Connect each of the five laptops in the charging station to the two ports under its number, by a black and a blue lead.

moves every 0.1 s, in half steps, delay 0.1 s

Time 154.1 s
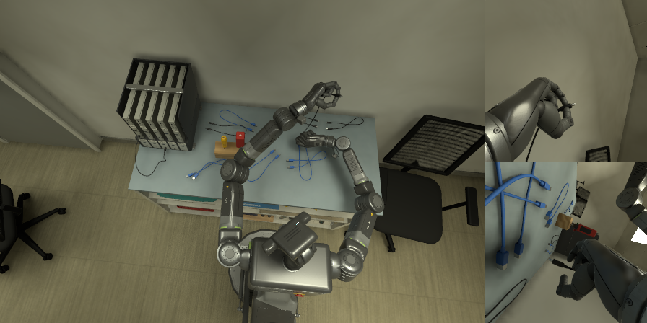C569 R578811407454537581413500450018t517524606i517570607m506544574r490541566l479539559e644794309 L591706394599516503492565425000t518465606i519445608m507455563r490457555l478459551e492763337

hold
hold
Rt501505500i501495500
hold
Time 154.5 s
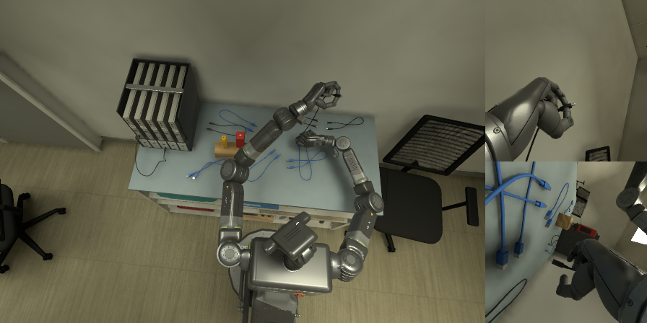C569 R578811407454537581413500450017t517525606i517569607m506544574r490541566l479539559e644794309 L590706394599516503492565424000t518465606i519445608m507455563r490457555l478459551e492763337

Ri500495500
Rt500502500i500495500
Ri500495500
Rt500502500i501495500
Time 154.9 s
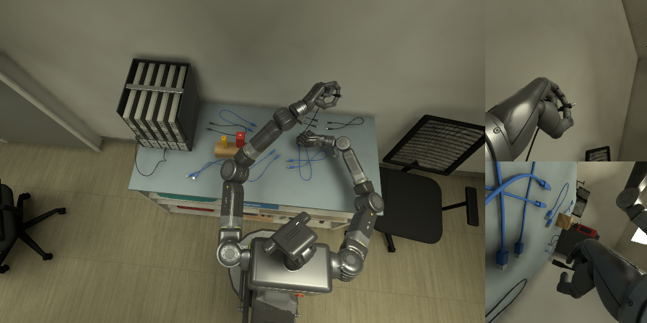C569 R578811407454537581413500450009t517529607i518562608m506544574r490541566l479539559e644794309 L590706394599516503492565424000t518465606i519445608m507455563r490457555l478459551e492763337

Rt500503500i500495500
Rt500504500i500495500
Rt500504500i500495500 Lt502495497i501504498
Rt500504500i501495500
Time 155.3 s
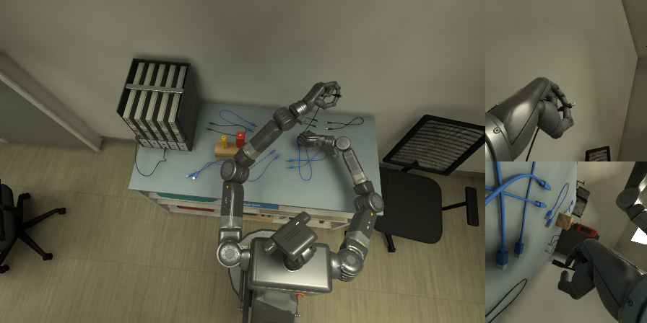C569 R578811407454537581413500450002t517533607i518557608m506544574r490541566l479539559e644794309 L590706394599516503492565424000t518465606i519445608m507455563r490457555l478459551e492763337

Rt500503500i501495500
Rt500503500i501495500
Rt500503500i500495499
Rt500503498i500496498m500500499r500500499
